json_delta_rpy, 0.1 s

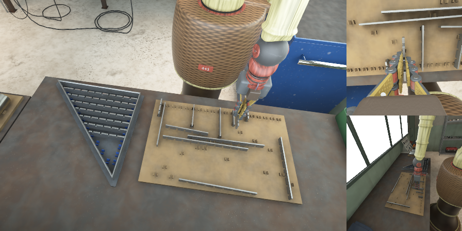R 363 160 96, 0 1 -100, 10 -99 -1, 4. Camera 856 15 714, -55 -11 -83, -26 97 4

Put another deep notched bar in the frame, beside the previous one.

{"arm": {"position": {"x": 11.7, "y": -22.9, "z": -0.2}, "rotation": {"roll": 0.1, "pitch": 0.0, "yaw": -4.6}, "grip": 0.00}}
